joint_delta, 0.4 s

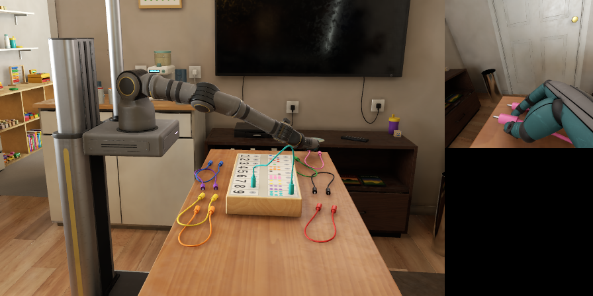R joints 15 93 52 45 22 16 -29, 701 197 25, 6 80 -60, 100 -7 0, 3, tips 13 27 104, 13 48 105, 5 38 53. Torso joints 578. Base. Camera 526 -1430 465, -10 96 -26, 99 11 0

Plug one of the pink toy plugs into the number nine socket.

R510467491534503493517497t501512496i502489496m500500500 B500500500
